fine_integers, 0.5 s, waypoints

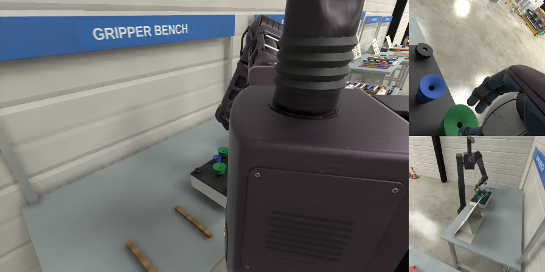R 93 -477 175, 0 0 -100, -100 2 0, 24, tips 12 21 104, 20 58 106, 5 58 105, -8 34 55, -18 33 50. Base. Camera 101 228 635, 20 -86 -47, -98 -22 -3
9252,-47678,17524,22027,-22396,-8,2450,1243,2073,10437,2022,5802,10554,539,5762,10539,-810,3362,5530,-1786,3258,4991,0,0,0

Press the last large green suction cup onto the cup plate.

9440,-47636,21709,22032,-22392,2,7066,1243,-227,10437,2022,8102,10554,539,8162,10539,-817,3360,5459,-1746,3254,4918,7,3,-1
